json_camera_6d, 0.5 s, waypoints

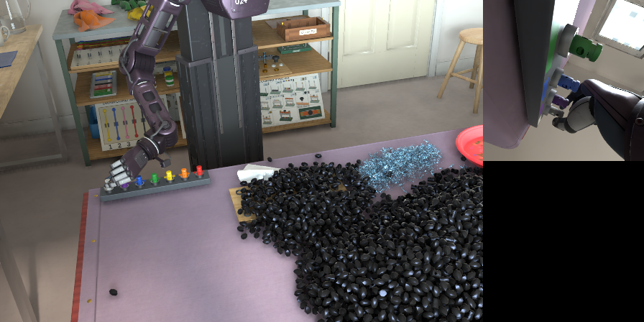R -344 54 1346, -89 45 9, 12 43 -89, 9, tips 12 24 105, 13 55 106, 6 37 62, -9 34 56, -18 33 50. Base. Camera 733, -7 -87 -49
{"arm": {"position": [-0.344, 0.054, 1.346], "rotation": [0.441, 0.782, 0.440, 0.124, 0.432, -0.893], "gripper": 0.009, "thumb": [0.012, 0.024, 0.105], "index": [0.013, 0.055, 0.106], "middle": [0.006, 0.037, 0.062], "ring": [-0.009, 0.034, 0.056], "little": [-0.018, 0.033, 0.050]}, "base": [0.000, 0.000, 0.000]}

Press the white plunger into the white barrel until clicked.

{"arm": {"position": [-0.345, 0.037, 1.337], "rotation": [0.472, 0.763, 0.441, 0.127, 0.436, -0.891], "gripper": 0.009, "thumb": [0.012, 0.024, 0.105], "index": [0.013, 0.055, 0.106], "middle": [0.006, 0.037, 0.062], "ring": [-0.009, 0.034, 0.056], "little": [-0.018, 0.033, 0.050]}, "base": [0.000, 0.000, 0.000]}
